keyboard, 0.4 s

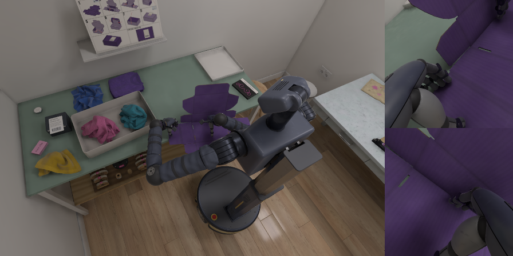R 189 1170 731, 3 99 -14, -16 14 98, 96, tips 15 -12 123, 21 104 125, 4 106 125, -13 107 122, -28 104 102. L -51 1183 715, 23 97 -4, -33 4 -94, 66, tips 15 -7 124, 21 -87 126, 4 -88 125, -12 -88 122, -28 -90 109. Base. Camera 2001, 5 85 53, 100 -6 0

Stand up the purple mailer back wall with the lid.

R> a1 f1 w2 x1 L> a2 r6 w1 x4 thumb 0 1 0
